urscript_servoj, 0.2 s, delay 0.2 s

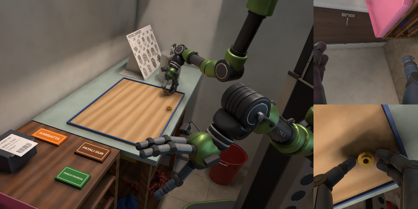R joints 70 4 86 39 -98 79, 282 -566 28, 0 0 -100, -83 -56 0, 34, tips 0 -25 145, 12 26 146, -12 26 146. L joints 11 -6 129 0 -92 0, 565 317 294, 92 19 -34, -33 -6 -94, 126, tips 0 75 145, 12 -74 147, -12 -74 147. Torso joints 718. Base. Camera 672 670 663, -22 -84 -49, -97 19 12
servoj([1.2171, 0.0772, 1.4934, 0.6837, -1.7187, 1.3849]) # right
rq_move(186) # right
set_thumb([0.000, -0.025, 0.145]) # right
set_index([0.012, 0.026, 0.146]) # right
set_middle([-0.012, 0.026, 0.146]) # right
servoj([0.1962, -0.1066, 2.2455, -0.0019, -1.6086, -0.0005]) # left
rq_move(0) # left
set_thumb([0.000, 0.075, 0.145]) # left
set_index([0.012, -0.074, 0.147]) # left
set_middle([-0.012, -0.074, 0.147]) # left
set_torso([0.718])
set_base([0.000, 0.000, 0.0000])

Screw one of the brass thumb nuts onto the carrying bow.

servoj([1.2166, 0.0821, 1.4642, 0.6812, -1.6998, 1.3692]) # right
rq_move(188) # right
set_thumb([0.000, -0.024, 0.145]) # right
set_index([0.012, 0.023, 0.146]) # right
set_middle([-0.012, 0.023, 0.146]) # right
servoj([0.1945, -0.1054, 2.2443, -0.0032, -1.6089, 0.0008]) # left
set_base([0.000, 0.000, 0.0002])
